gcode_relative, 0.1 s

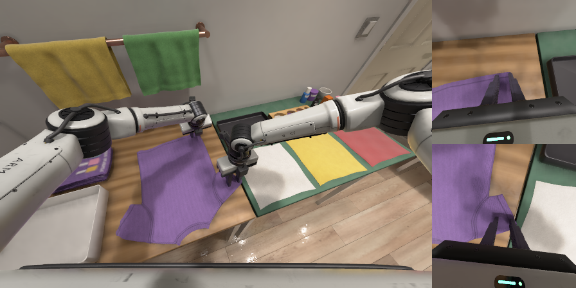R 409 -70 795, 1 0 -100, 38 -92 1, 32. L 666 107 799, 45 15 -88, 37 -93 3, 26. Base. Head 0 50. Camera 146 0 1338, 64 0 -76, 0 -100 0

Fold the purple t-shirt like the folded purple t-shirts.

T1 G91 G1 X-0.2 Y0.4 Z-0.5 A0.0 B0.2 C0.0 S26.4
T2 G91 G1 X-0.1 Y0.5 Z0.0 A0.0 B0.0 C0.0 S20.7
